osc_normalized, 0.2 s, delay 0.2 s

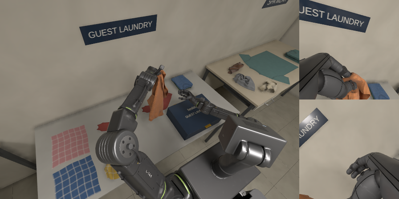R 535 -229 389, 57 82 -8, 82 -57 0, 53, tips 13 7 104, 17 72 105, 4 72 105, -11 72 102, -23 74 92. L 563 -42 632, 6 -82 -57, -100 -8 0, 0, tips 15 -40 103, 20 -48 107, 2 -41 105, -10 -38 103, -23 -40 91. Base. Camera 86 314 1116, 54 -34 -77, -49 -87 5

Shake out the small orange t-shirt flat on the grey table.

[0.032, 0.136, -0.013, 0.046, -0.031, -0.037, -0.32, 0.000, 0.000, 0.000, 0.000, 0.000, 0.000, 0.000, 0.000, 0.000, 0.000, 0.000, 0.000, 0.000, 0.000, 0.000, 0.000, 0.000, 0.000, 0.000, 0.000, 0.000, 1.00, 0.000, 0.000, 0.000, 0.000, 0.000, 0.000, 0.000, 0.000, 0.000, 0.000, 0.000, 0.000, 0.000, 0.000, 0.000, 0.000, 0.000, 0.000]
